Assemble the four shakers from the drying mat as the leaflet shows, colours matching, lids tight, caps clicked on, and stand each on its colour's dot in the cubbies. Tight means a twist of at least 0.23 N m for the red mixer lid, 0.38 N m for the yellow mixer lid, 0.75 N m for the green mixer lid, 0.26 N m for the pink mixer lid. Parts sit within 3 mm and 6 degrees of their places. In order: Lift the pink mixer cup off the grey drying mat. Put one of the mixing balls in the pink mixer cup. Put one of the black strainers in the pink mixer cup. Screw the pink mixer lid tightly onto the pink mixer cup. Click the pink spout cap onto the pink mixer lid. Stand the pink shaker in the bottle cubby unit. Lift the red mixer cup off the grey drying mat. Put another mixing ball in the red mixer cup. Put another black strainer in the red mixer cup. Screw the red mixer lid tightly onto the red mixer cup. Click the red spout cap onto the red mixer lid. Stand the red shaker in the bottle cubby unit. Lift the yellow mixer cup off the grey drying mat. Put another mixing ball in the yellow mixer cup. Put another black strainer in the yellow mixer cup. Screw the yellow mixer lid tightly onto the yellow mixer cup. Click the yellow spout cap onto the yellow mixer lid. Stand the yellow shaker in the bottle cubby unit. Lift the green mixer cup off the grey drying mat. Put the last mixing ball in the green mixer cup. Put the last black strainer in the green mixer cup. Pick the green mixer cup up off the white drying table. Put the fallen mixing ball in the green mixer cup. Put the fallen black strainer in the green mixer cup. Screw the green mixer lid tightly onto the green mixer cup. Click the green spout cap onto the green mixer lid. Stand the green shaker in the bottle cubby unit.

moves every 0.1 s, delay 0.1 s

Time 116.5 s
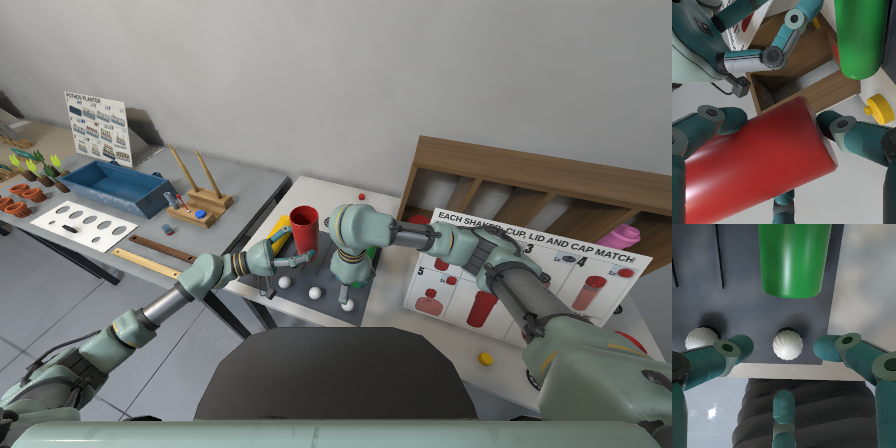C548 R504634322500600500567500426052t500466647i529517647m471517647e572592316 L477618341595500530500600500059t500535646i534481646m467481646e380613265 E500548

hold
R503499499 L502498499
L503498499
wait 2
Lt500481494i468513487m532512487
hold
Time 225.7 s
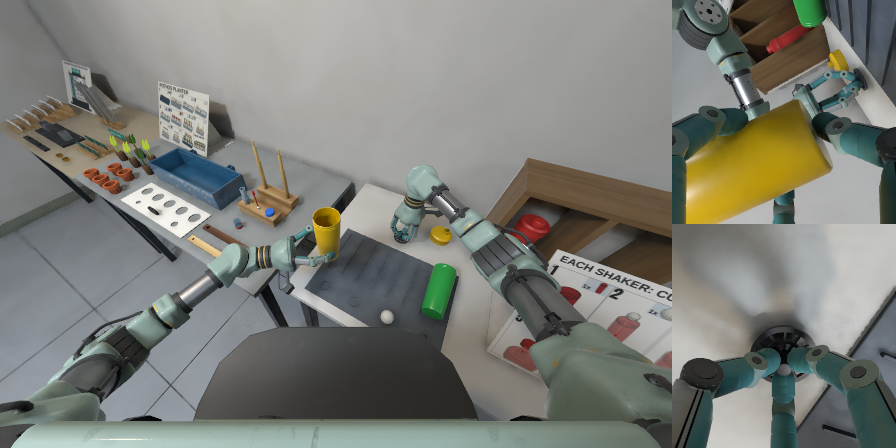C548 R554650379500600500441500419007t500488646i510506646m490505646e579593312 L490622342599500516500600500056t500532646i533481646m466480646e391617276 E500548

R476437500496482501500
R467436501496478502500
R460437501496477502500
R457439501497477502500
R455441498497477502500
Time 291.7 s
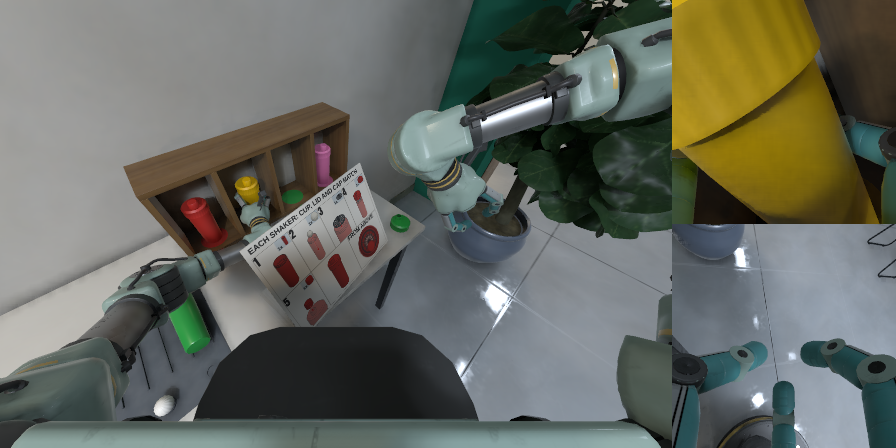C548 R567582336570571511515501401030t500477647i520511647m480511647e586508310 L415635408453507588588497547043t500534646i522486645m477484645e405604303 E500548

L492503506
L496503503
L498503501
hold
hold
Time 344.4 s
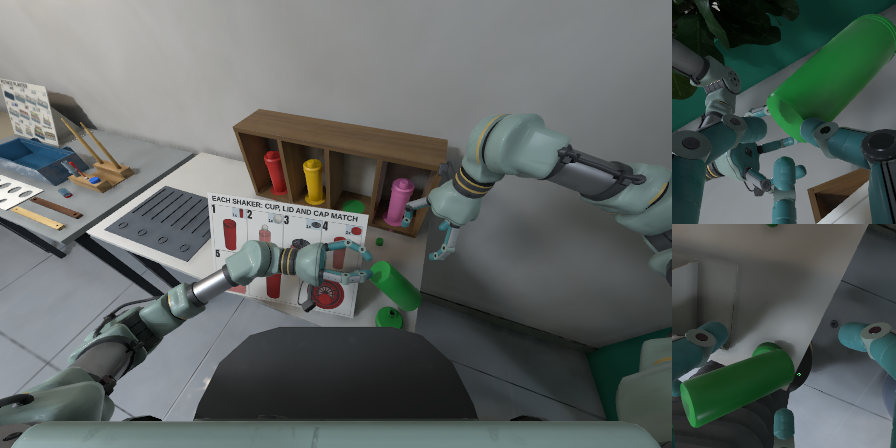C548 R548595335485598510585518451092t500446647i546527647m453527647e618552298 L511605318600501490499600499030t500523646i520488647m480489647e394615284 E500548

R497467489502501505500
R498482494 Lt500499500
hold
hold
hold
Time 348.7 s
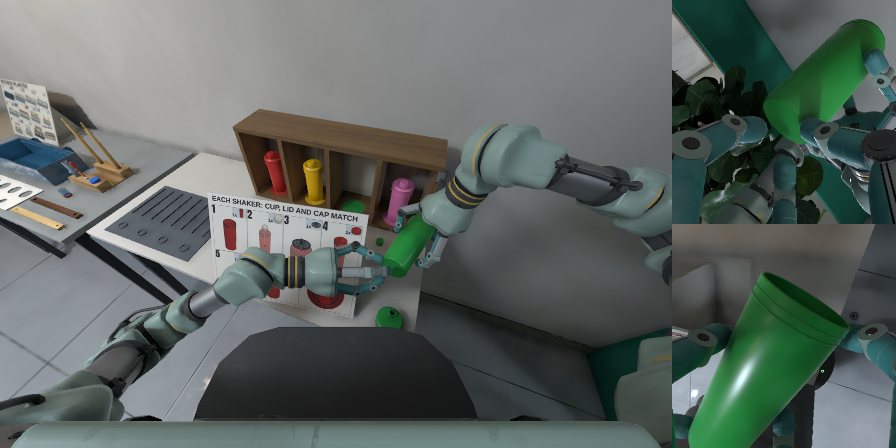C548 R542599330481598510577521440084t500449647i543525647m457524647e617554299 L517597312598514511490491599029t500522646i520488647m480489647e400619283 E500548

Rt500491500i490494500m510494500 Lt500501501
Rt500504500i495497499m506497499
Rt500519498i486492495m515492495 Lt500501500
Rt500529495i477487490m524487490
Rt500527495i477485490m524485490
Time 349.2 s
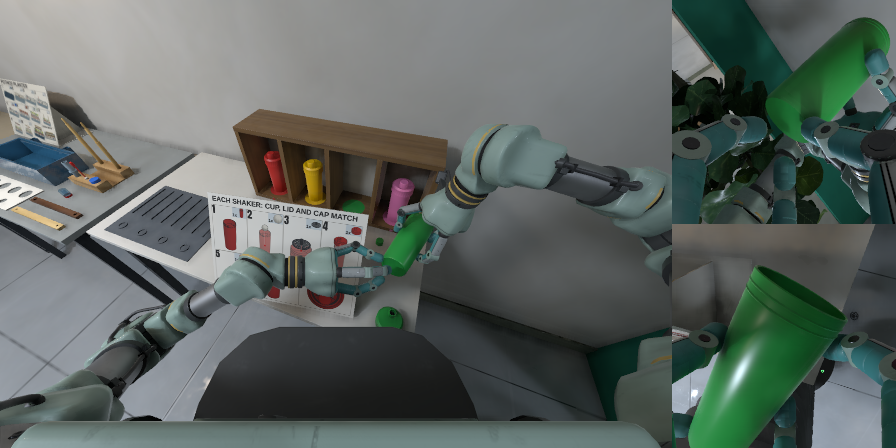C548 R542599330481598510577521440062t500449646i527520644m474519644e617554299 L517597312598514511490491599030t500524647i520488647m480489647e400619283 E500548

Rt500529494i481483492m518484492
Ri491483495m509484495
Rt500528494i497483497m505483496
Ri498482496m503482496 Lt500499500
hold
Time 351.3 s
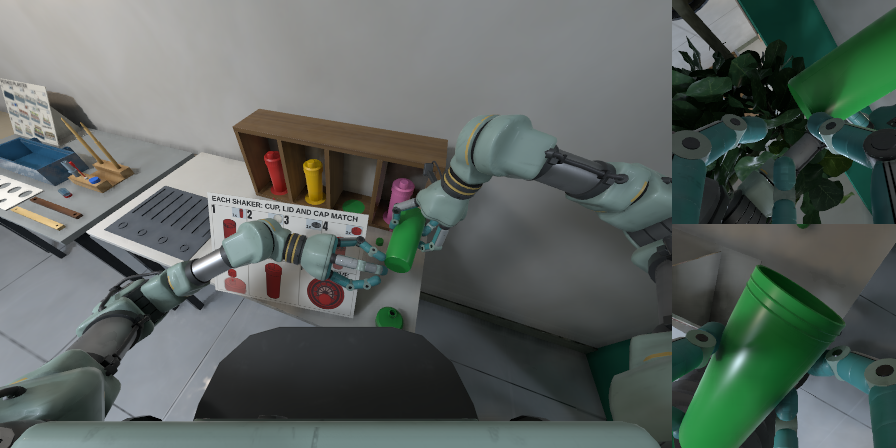C548 R541597335482598509590520462052t500446646i516516643m479514643e614555302 L515596311597517482519495598034t500529649i520488647m480489647e397607295 E500548

Ri507481498m502483496 Lt500485494
R501499498500501500500 L501499498500501500500t500484493
R503499495499505501500 L502499497500498500500t500483493
R507500491499510501500 L503499497501495500500t500483492
R509501488498515501500 L504500497501491500500t500483492
R511502485498519501500 L505500497502489499500t500484492
R512502483497521502500 L505500497502487499500t500485493
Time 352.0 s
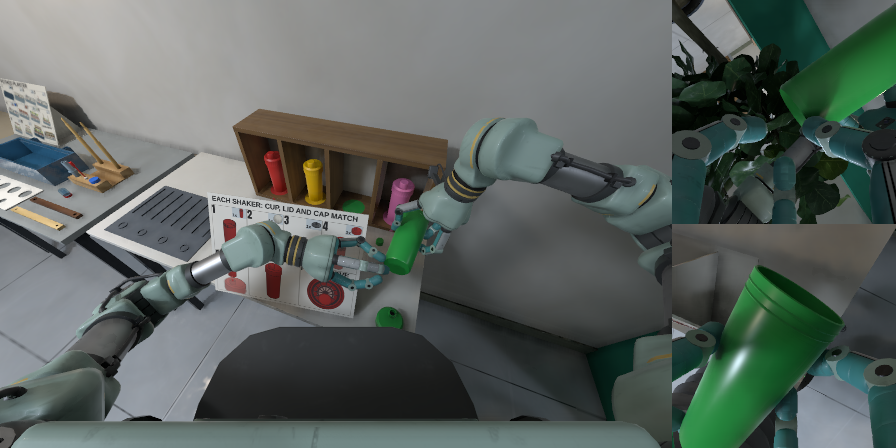C548 R543598332481598509585521452052t500446646i516516643m479514644e617554299 L517596312598517489513494599030t500523646i520488647m480489647e397608294 E500548

R511501482497522502500 L505499497502487498500
R510501481497523502500 L504499497502486498500t500488495
R509501481497523502500 L504499497502486498500
R507502481497522502500 L503499497502486498500t500492496
R506501482497521502500 L502498498502487498500t500494497
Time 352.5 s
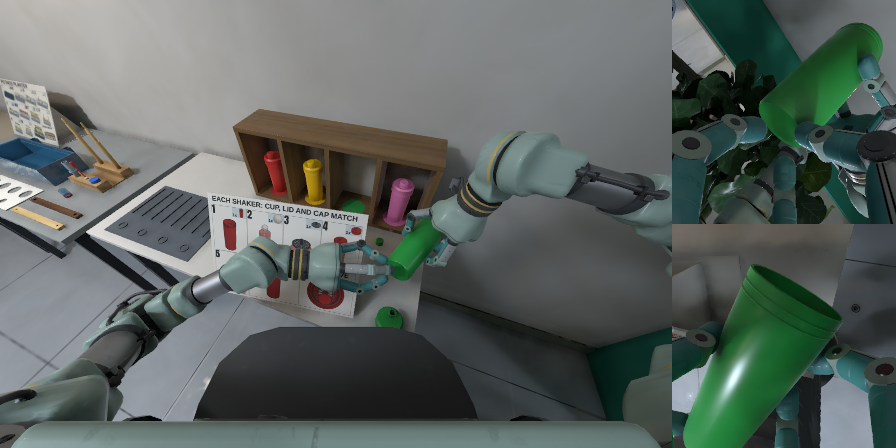C548 R546599325482598511568520429052t500446646i517515643m481515643e622553293 L519596312599515507495491599026t500517644i520488647m480489647e400616287 E500548

R504501484497519502500 L501498499502487498500t500496498
R503500486497517501500i489489493m512489493 L500499500502489499500t500498499
R502500487497514501500 L499499500502490499500t500501500
R502500490498511501500 L498498501501492499500t500502501
R501500492498508501500i491486494m510485493 Lt500504502
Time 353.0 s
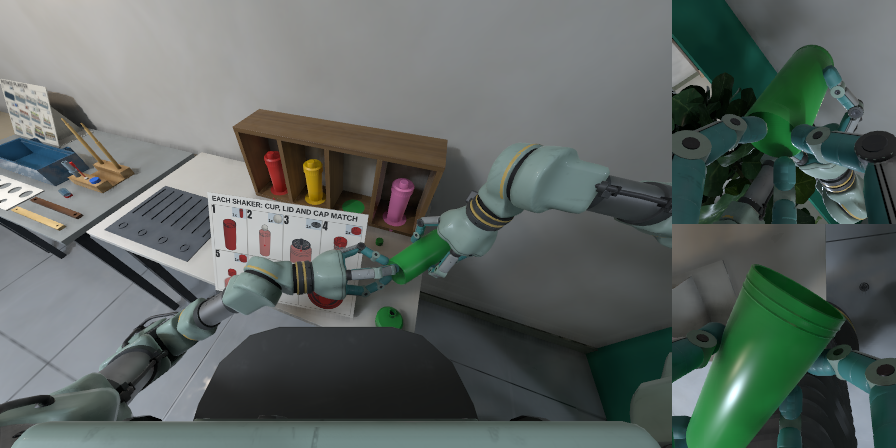C548 R547600319482598511550519415051t500448646i516518643m483517643e624552290 L520597312597513521480488597025t500515643i520488647m480489647e406624280 E500548

Lt500505502
Ri492484494 Lt500506502
hold
Lt500503501
hold
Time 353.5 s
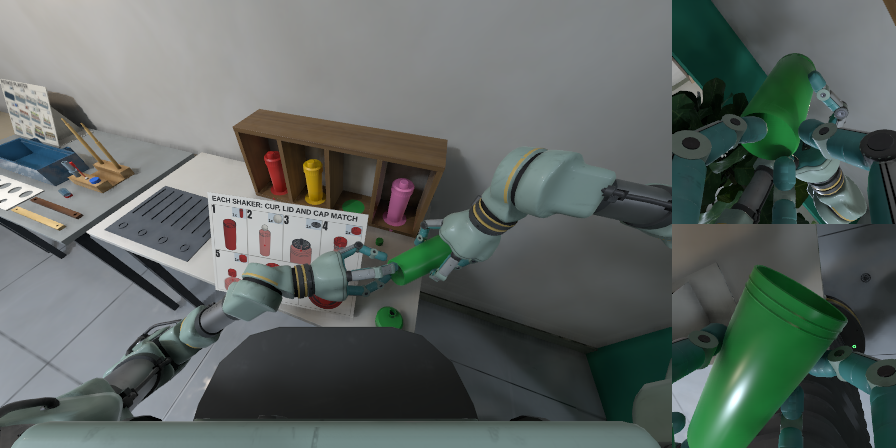C548 R548600318482598511545518413051t500448646i516518643m484517643e624552290 L520596313596512525477489597029t500522646i520488647m480489647e406625278 E500548

L499498499
Rm509484493
hold
hold
L498499499
hold
Ri493483494m508483493
L499498499
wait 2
L486495496500502503500
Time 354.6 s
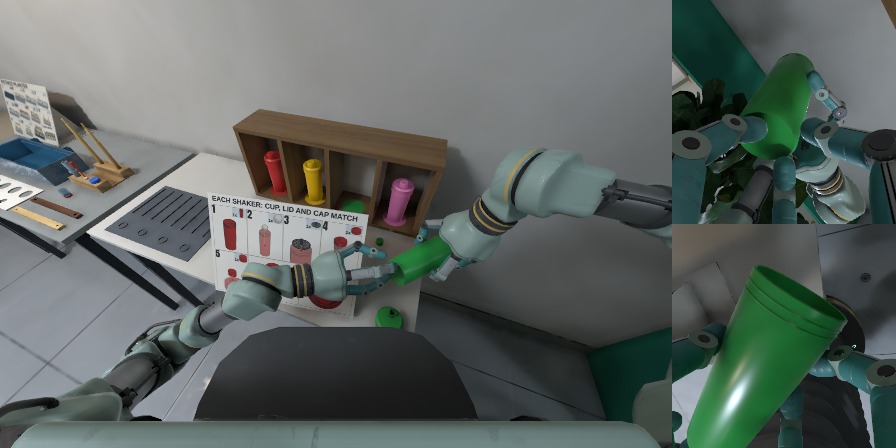C548 R548600318482598511545518412051t500448646i516517643m483517643e624552290 L519596313596512525477488597030t500523646i520488647m480489647e406625278 E500548

L474491494500505508500
L466489497500510515500
R498501501500499499500 L467488504501514520500
R499512509500494498500 L471489513501517524500
R499526520500487497500 L474489520502518527500e475415557
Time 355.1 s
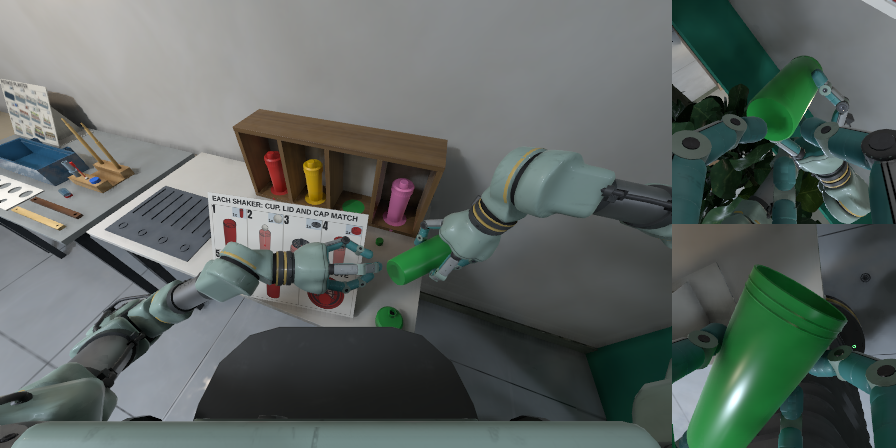C548 R548600318482598511545518413051t500448646i516517643m483517643e624552290 L510594313595527515489485598030t500523646i520488647m480489647e395613288 E500548

R499538531500480496500 L474489524502517528500
R498545538500475496500 L471488525504517529500
R497545543501473495500 L465488522504515530500
R496544545502471494500i494483494m507483493 L457487517505513530500
R495543546503471493500 L450488510505510530500
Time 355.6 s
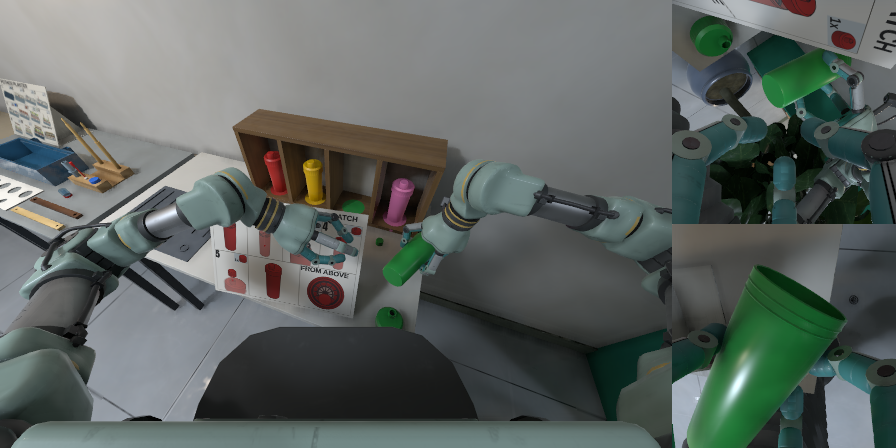C548 R547618333486599505572514432051t500448646i516517643m483517643e617564297 L496591322576564496519482596030t500523646i520488647m480489647e387575308 E500548

R495544544504470493500e469537521 L444489505506507531500
R497547534504474494500e473540513 L441490500505503531500
R499549522504478495500 L440491496505499531500
R500547510503486496500 L440492493503495531500
R500542503 L439493490502492531500
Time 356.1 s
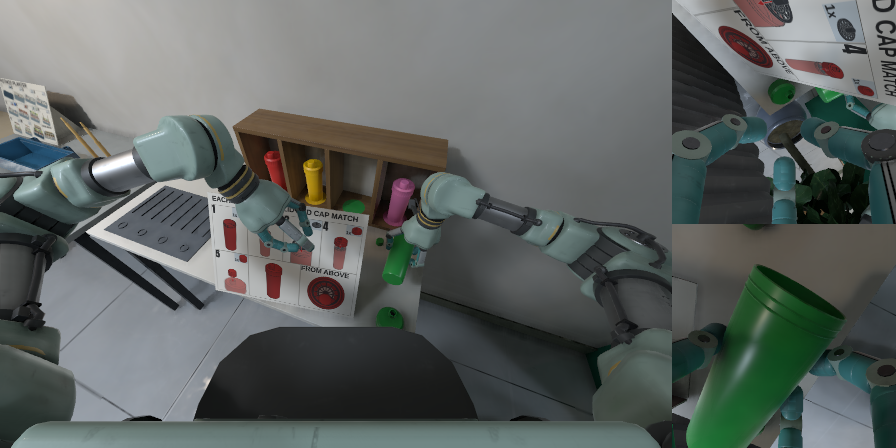C548 R547637346492600505591509461051t500448646i517517643m483517643e608579301 L473588323544590499530486594030t500523646i520488647m480489647e381552307 E500548

R500535500 L439492488500490531500
R500529499m506483494 L440492488499488530500
R500521500 L447492488498488527500
R500515500 L456493489497489523500
R500510499i495482494 L471495492498492515500
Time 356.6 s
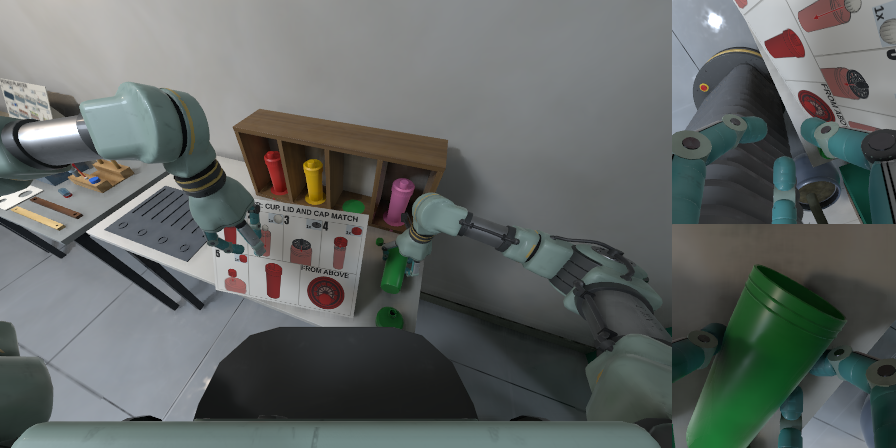C548 R547649347493600505592508463051t500448646i517517643m483517643e606586300 L450586319507600502519497598030t500523646i520488647m480489647e377534302 E500548

R500506499
hold
hold
L500499499500500501500
hold
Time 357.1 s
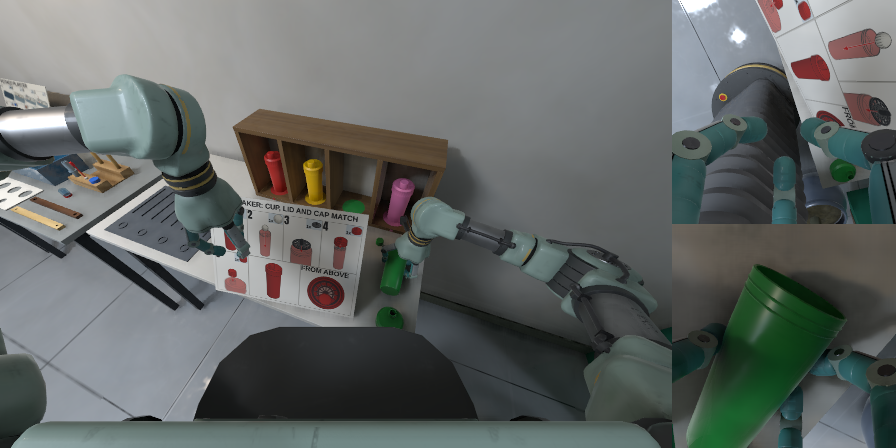C548 R547651347493600506592509463051t500448646i517517643m483517643e606587299 L446585318500600501515499599030t500523646i520488647m480489647e377531301 E500548

hold
Rm505483494
hold
hold
R501498499 L501500498
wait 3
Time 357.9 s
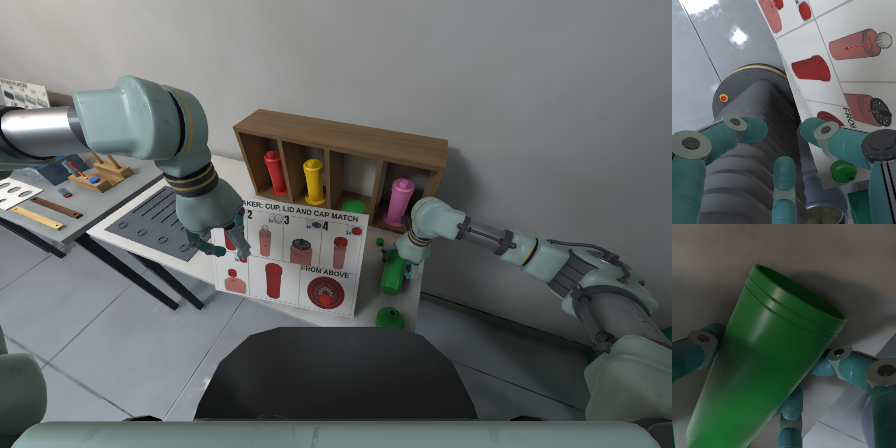C548 R547651347493600506592509463051t500448646i517517643m483517643e606587299 L446586318500600501515499599030t500523646i520488647m480489647e378531302 E500548

Ri496482495m505482495
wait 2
R500499499t500515499i496494498m504494498
Rt500501500i499500500m501500500
R500500499t500499500i501500500m499500500
Rt500497500i503500500m498500500
Rt500497500i504501500m496501500
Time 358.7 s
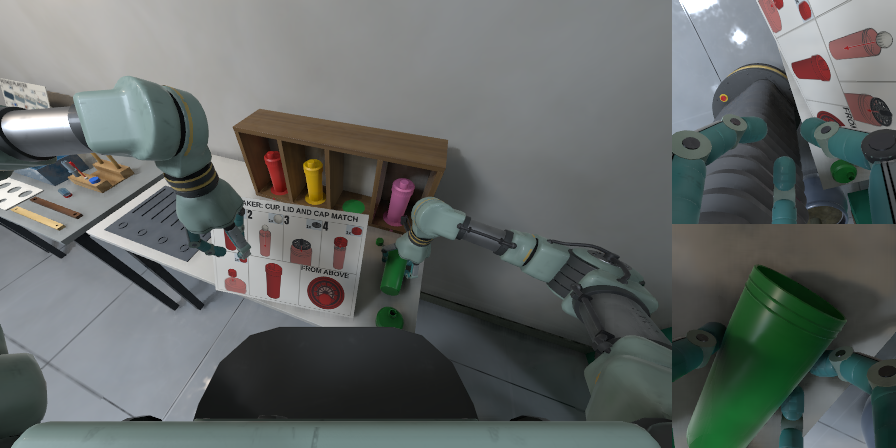C548 R547651347493600506592509463054t500446646i517519643m483518643e606587299 L446586318500600501515499599030t500523646i520488647m480489647e378531302 E500548

Rt500493500i514505502m486505502
Rt500485500i530512503m470512503
Rt500488500i528511503m472511503
Rt500496500i520507501m480507501
Rt500503500
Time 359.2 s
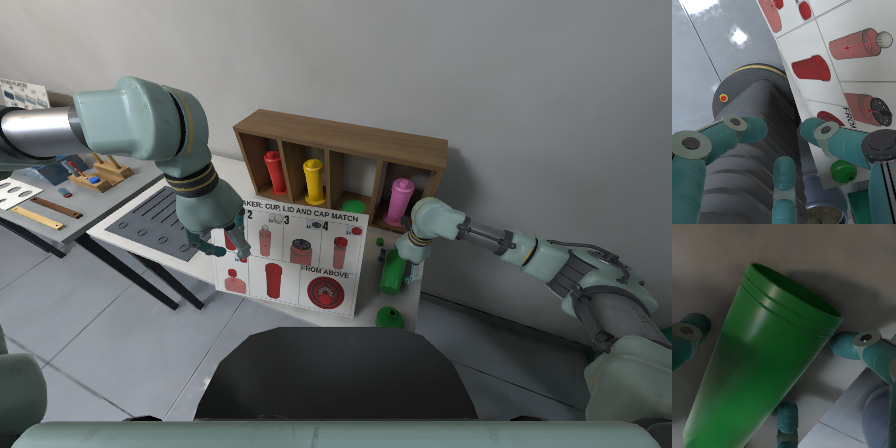C548 R547651347493600506592509463098t500431647i542528647m458528647e606587299 L446586318500600501515499599030t500523646i520488647m480489647e378531302 E500548

Rt500506500i504500500
Rt500506500m498500500
Rt500506500
hold
Rt500502500
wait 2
R498497500
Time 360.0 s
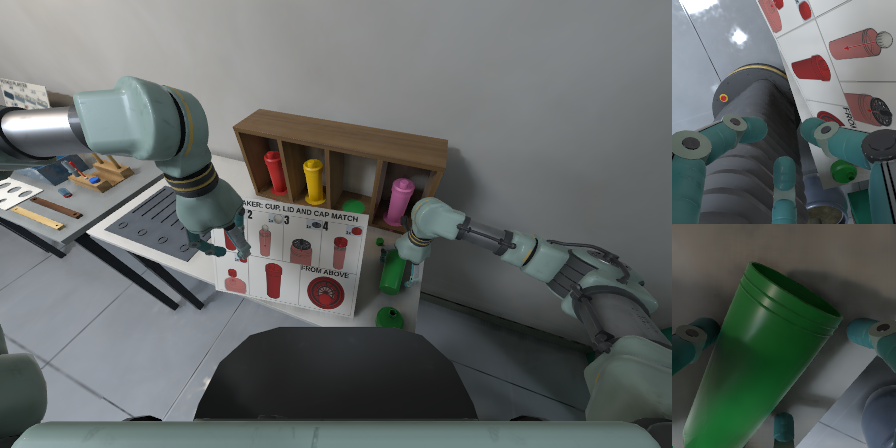C548 R547651347493600506592509463104t500440647i551530647m448530647e606587299 L446586318500600501515499599030t500523646i520488647m480489647e378531302 E500548

R496493501
R495483501
R497470499
R498455491
R500444482499500499500
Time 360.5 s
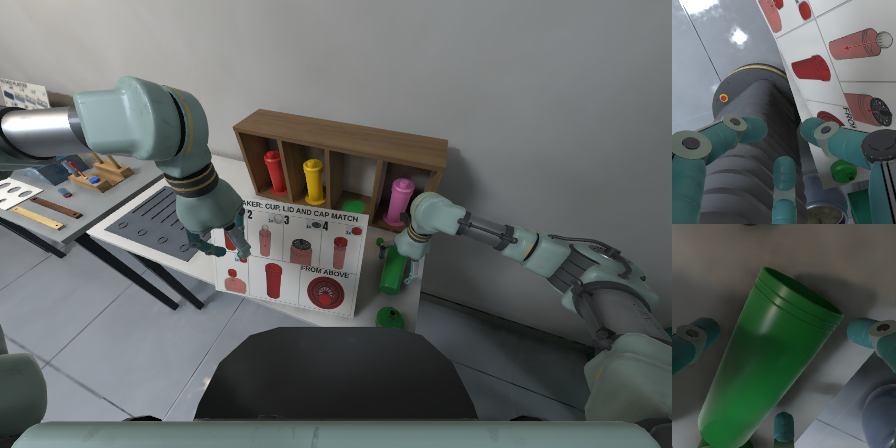C548 R546646347493600506592509463104t500440647i551530647m448530647e606585301 L446586318500600501515499599030t500523646i520488647m480489647e378531302 E500548

R499440469498500498500
R499441459497500497500
R499446450497500497500
R499450445497500497500
R499453441497500497500
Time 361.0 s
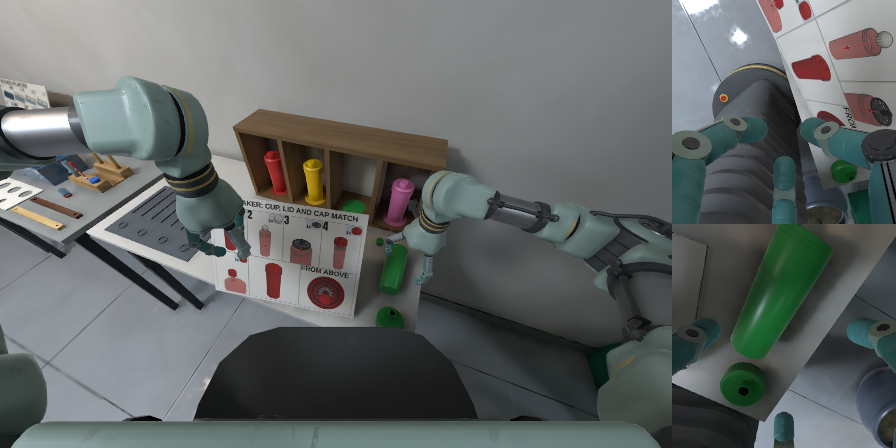C548 R545624334496600504593506463104t500440647i551530647m448530647e611570302 L446586318500600501515499599030t500523646i520488647m480489647e378531302 E500548

R498455441497500497500
R498461447497500497500
R499468456497500497500
R500479471
R500489484
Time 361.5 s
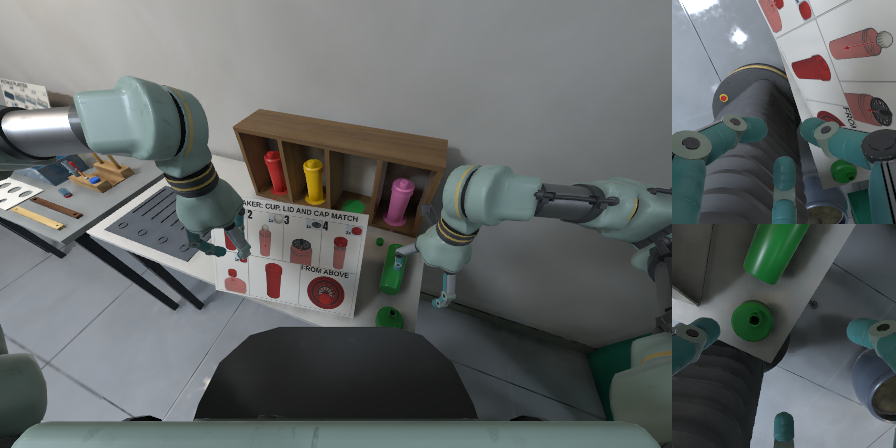C548 R545608314499600501593501463104t500440647i551530647m448530647e614555302 L446586318500600501515499599030t500523646i520488647m480489647e378531302 E500548

hold
hold
hold
hold
E493502
E472509
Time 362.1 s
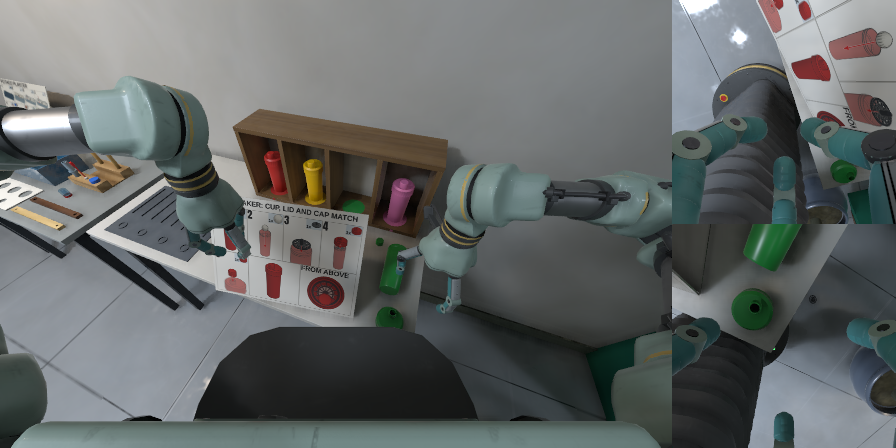C548 R544607311500600500593500463104t500440647i551530647m448530647e614552303 L446586318500600501515499599030t500523646i520488647m480489647e378531302 E500548

E439520
E403532
E373543
E354549
E348551
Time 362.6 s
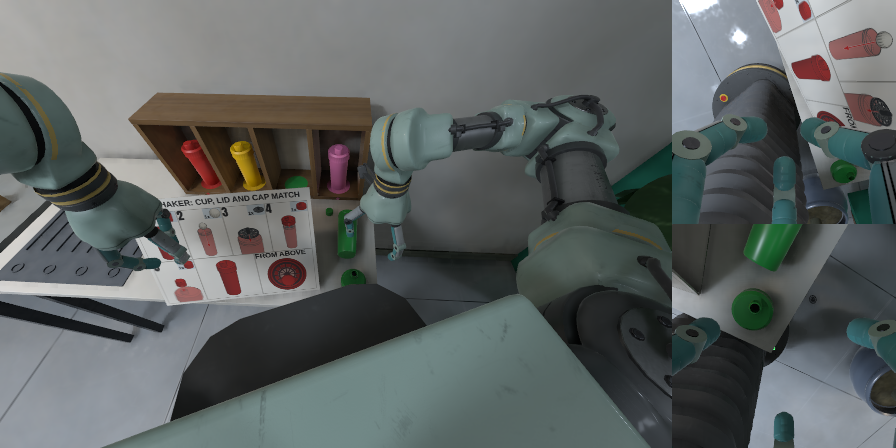C555 R512605326500600500600500500104t500440647i551530647m448530647e580550344 L418584296499600501477499597030t500523646i520488647m480489647e361529255 E478555

E356548
E378541
E411530
hold
hold
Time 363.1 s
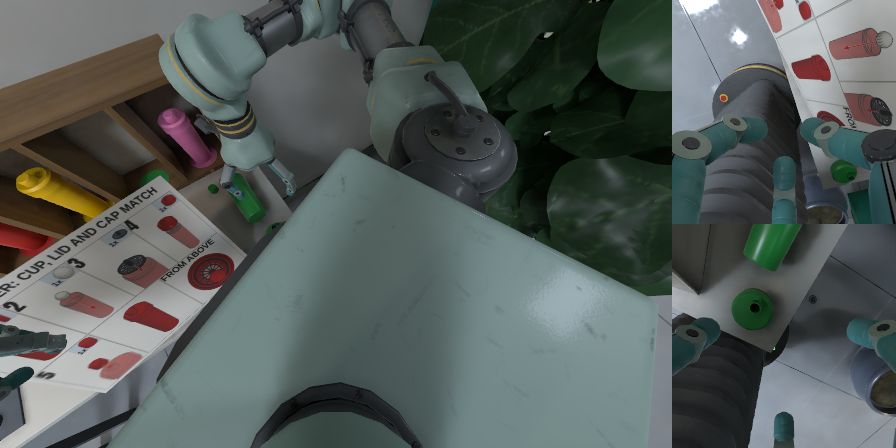C568 R455602323500600500580500560104t500440647i551530647m448530647e498548377 L398581241499600500423499564030t500523646i520488647m480489647e377526175 E441568

hold
hold
hold
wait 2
B499500500
B494502499
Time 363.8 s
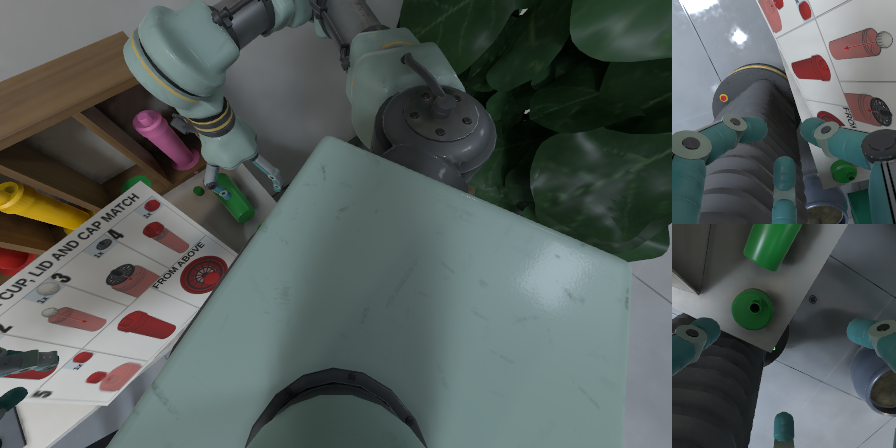C569 R450602321500600500577500564104t500440647i551530647m448530647e491547378 L398581237499600500420499560030t500523646i520488647m480489647e380526169 E438569

B486506498
L503498498500500500500 B477510496
B468514494
B459517493
B452520492
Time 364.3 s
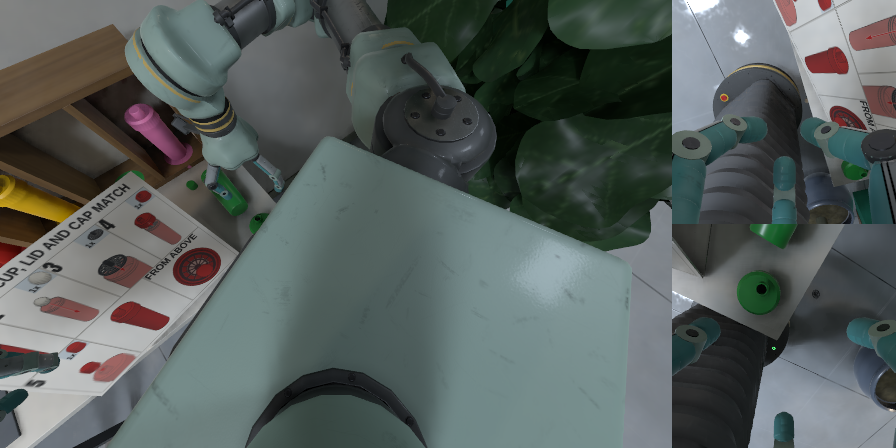C569 R451602320500600500577500564104t500440647i551530647m448530647e492547377 L399581236499600500420500560030t500523646i520488647m480489647e381526168 E438569

B446523491
B441525490
B436527489
B433528489
B430530488
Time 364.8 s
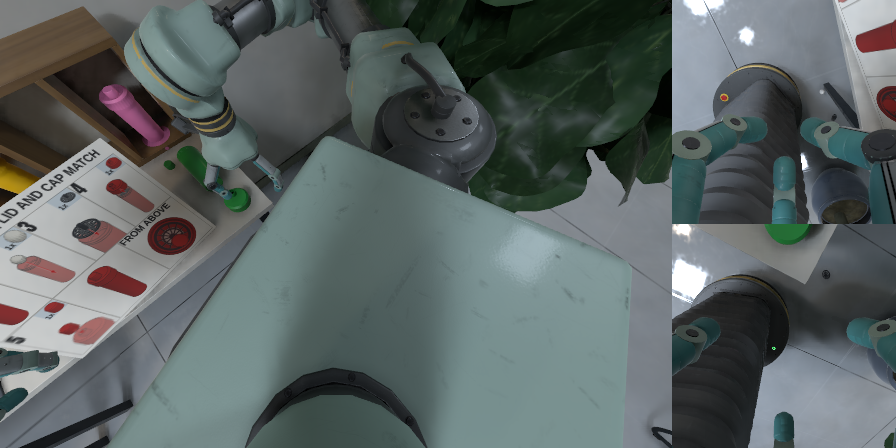C569 R451602320500600500577500564104t500440647i551530647m448530647e488547380 L398581236499600500420500560030t500523646i520488647m480489647e379526171 E438569

B429530488
B429530488
B431530489
B433529489
B437527489
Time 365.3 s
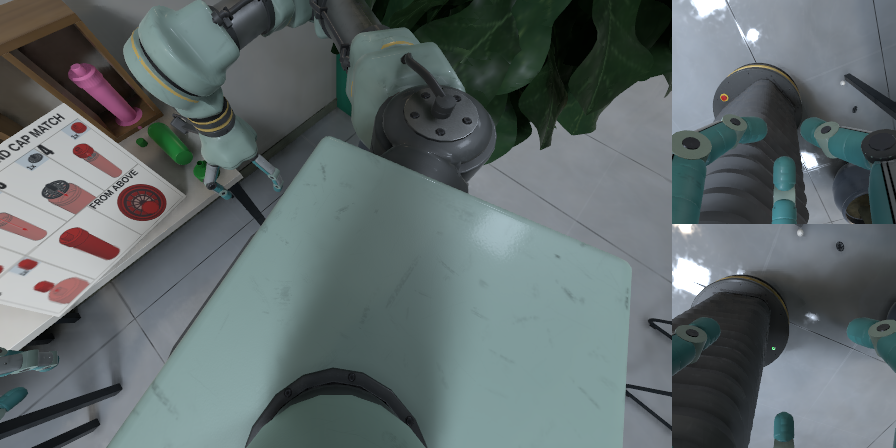C569 R450602321500600500577500564104t500440647i551530647m448530647e487547381 L398581237499600500420499560030t500523646i520488647m480489647e378526172 E438569

B442524490
B447522491
B453520492
B461517493
B470513495
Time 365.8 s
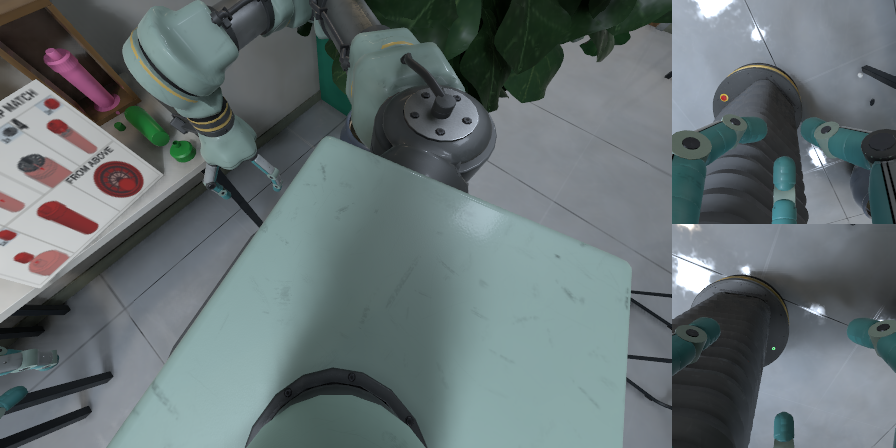C568 R450602321500600500577500564104t500440647i551530647m448530647e490548378 L397581237499600500420499560030t500523646i520488647m480489647e379526170 E438569

B478509497
B487505498
hold
hold
hold
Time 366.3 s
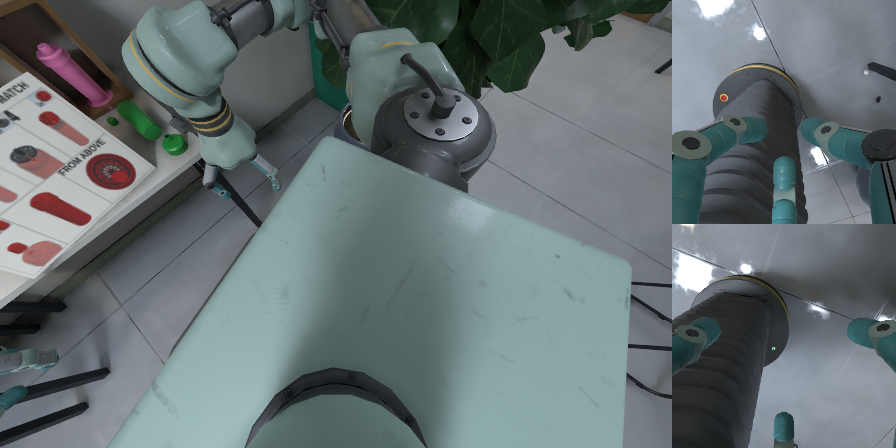C568 R450602321500600500577500564104t500440647i551530647m448530647e490548378 L397581237499600500420499560030t500523646i520488647m480489647e379526170 E438569

hold
hold
hold
hold
hold
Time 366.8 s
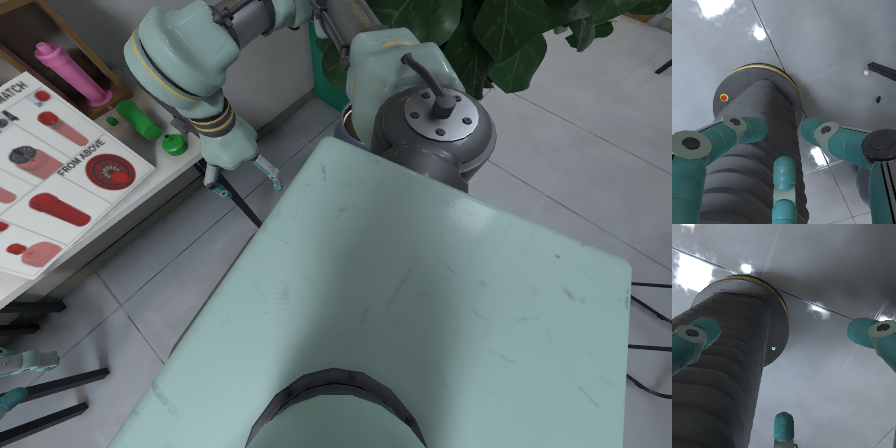C569 R450602321500600500577500564104t500440647i551530647m448530647e491547378 L398581237499600500420499560030t500523646i520488647m480489647e380526169 E438569

hold
E505498
E525491
E557480
E592467
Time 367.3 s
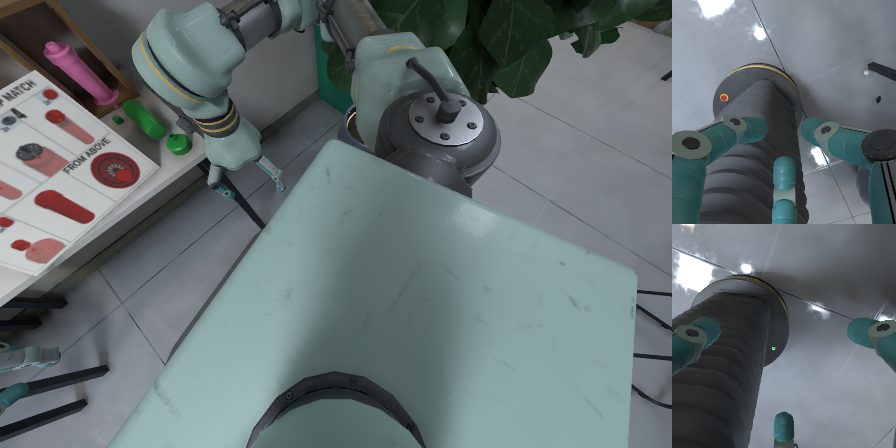C568 R454602322500600500579500561104t500440647i551530647m448530647e496548377 L398581240499600500422500563030t500523646i520488647m480489647e377526173 E440568

E620457
E634452
E629454
E608462
E572475
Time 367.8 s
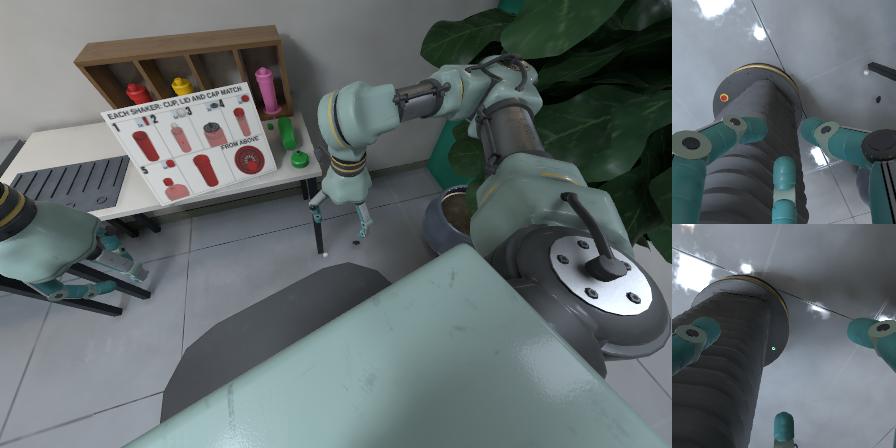C555 R511605326500600500600500501104t500440647i551530647m448530647e578550345 L417584294500600500476500597030t500523646i520488647m480489647e361529253 E477555

hold
hold
hold
hold
hold
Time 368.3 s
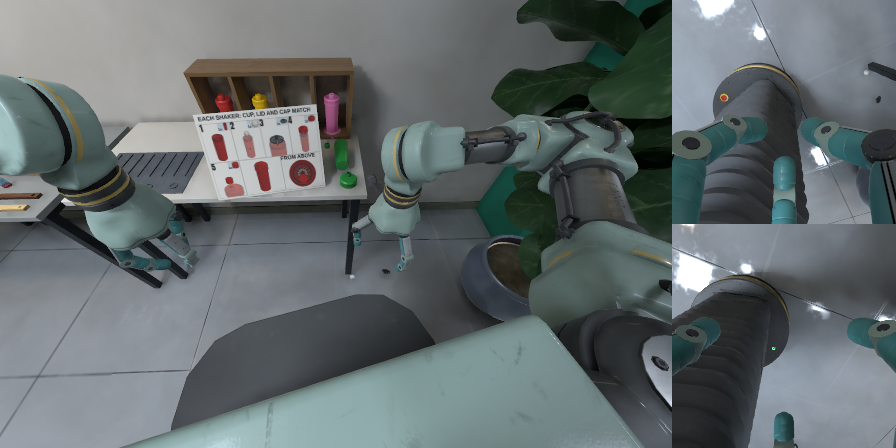C552 R523606323500600500599500488104t500440647i551530647m448530647e592551332 L426584304500600500489500599030t500523646i520488647m480489647e364529270 E485552

hold
R499517503502506501500t500502500i498499500m502499500
R497535507503512503500t500511500i491495500m509495500
R495555510504519505500t500512500i490494500m510494500
R494564513505523506500i490494500m510494500
R493569513505525507500t500505500i490494500m510494500
R493571514505527507500t500503500i490494500m510494500
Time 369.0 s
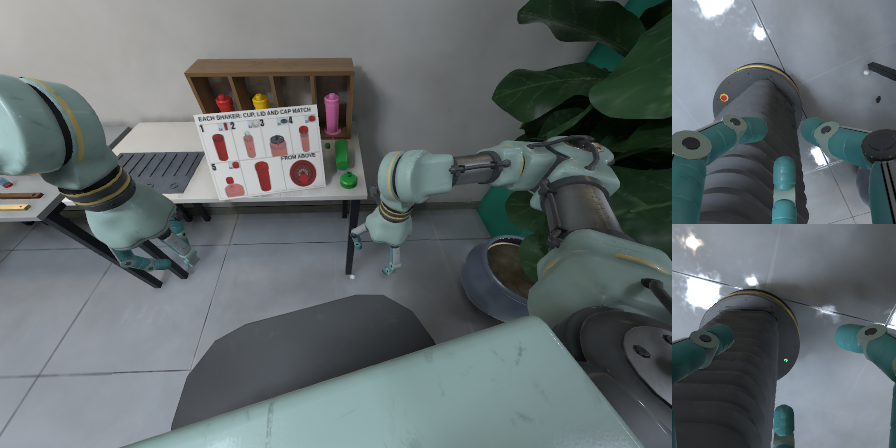C552 R522619326496600504596504472082t500451647i542524647m458524647e593562330 L426584304500600500489500599030t500523646i520488647m480489647e364530271 E485552

R493571513504529508500t500511500i490494500m510494500
R495571512503531508500t500512500i495497500m505497500
R498572509503534508500t500507500i499500500m501499500
R502572506502536508500t500505499i491495498m510495498
R507572501502539508500t500502500i498499500m502499500
